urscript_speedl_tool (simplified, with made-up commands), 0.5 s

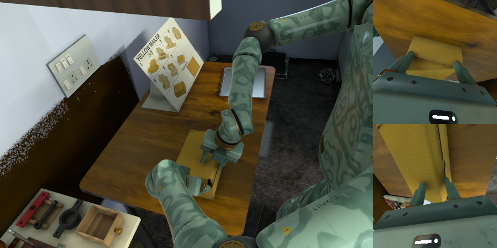R -1 632 464, -35 93 12, 88 37 -30, 46. L -75 652 402, 16 87 46, -95 0 32, 100. Base. Camera 730, -9 70 71, 99 13 0

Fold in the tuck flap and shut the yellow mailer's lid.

right: speedl(in_tool([-0.001, 0.033, 0.011, -0.01, 0.01, 0.00]), a=5)
right: rq_move(149)
left: speedl(in_tool([0.000, 0.000, 0.000, 0.00, 0.00, 0.00]), a=5)
left: rq_move(24)
set_base([0.000, 0.000, 0.000])
